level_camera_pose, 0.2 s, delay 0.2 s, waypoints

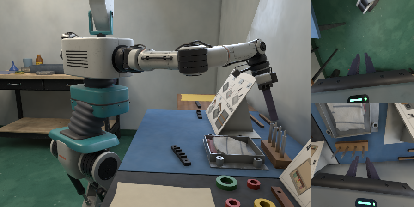R 442 243 853, 32 94 -12, 36 0 93, 29. L -281 250 1513, -5 97 24, -98 0 -18, 19. Base. Camera 1180, 0 23 97, 100 0 0
R611561463532594488536500593029 L430563628495597524402500482019 B500500500

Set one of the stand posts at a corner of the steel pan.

R610575463532594488535500594029
